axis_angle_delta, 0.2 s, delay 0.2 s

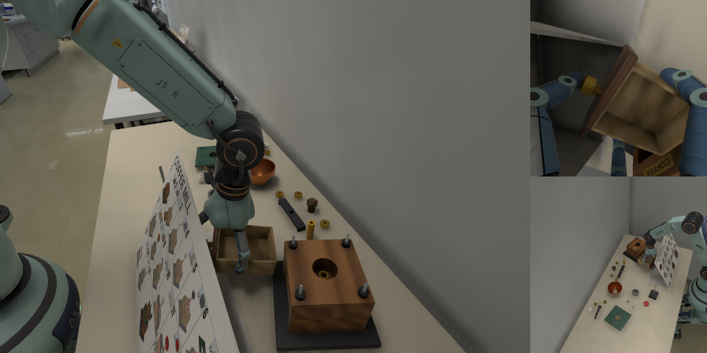R 376 -70 861, -18 9 -98, 94 -28 -19, 103, tips 0 -54 147, 54 32 147, -54 31 147. Base. Camera 316 -458 1303, 30 76 -57, 93 -37 -1

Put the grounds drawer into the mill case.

position: -1.7 -5.1 -2.1; rotation: -0.12 0.21 -0.97 9.9; gripper: 8.9; thumb: 0.0 0.7 0.0; index: -2.8 -0.7 -0.1; middle: 2.7 -0.7 -0.1
base: 0.0 0.0 0.0
